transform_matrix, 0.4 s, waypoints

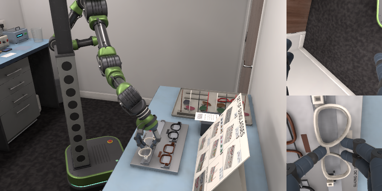R 150 -900 953, 0 0 -100, -83 56 0, 21, tips 0 -21 145, 12 18 146, -12 17 146. L 234 192 919, 51 -16 -84, -82 20 -54, 126, tips 0 75 145, 12 -74 147, -12 -74 147. Base. Camera -148 -1780 1652, 27 85 -44, 95 -31 -2
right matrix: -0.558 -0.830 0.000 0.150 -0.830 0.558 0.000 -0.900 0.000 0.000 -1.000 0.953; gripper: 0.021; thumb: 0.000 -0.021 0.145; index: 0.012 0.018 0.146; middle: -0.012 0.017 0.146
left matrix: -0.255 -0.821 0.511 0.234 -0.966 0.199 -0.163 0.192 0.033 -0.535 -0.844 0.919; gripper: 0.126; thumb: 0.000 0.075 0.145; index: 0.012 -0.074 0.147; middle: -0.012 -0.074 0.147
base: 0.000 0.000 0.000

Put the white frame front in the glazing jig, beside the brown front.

right matrix: -0.551 -0.834 0.006 0.151 -0.834 0.551 -0.015 -0.901 0.009 -0.013 -1.000 0.938; gripper: 0.007; thumb: 0.000 -0.016 0.144; index: 0.012 0.014 0.145; middle: -0.012 0.013 0.145
left matrix: -0.255 -0.822 0.510 0.234 -0.966 0.198 -0.164 0.191 0.034 -0.534 -0.845 0.919
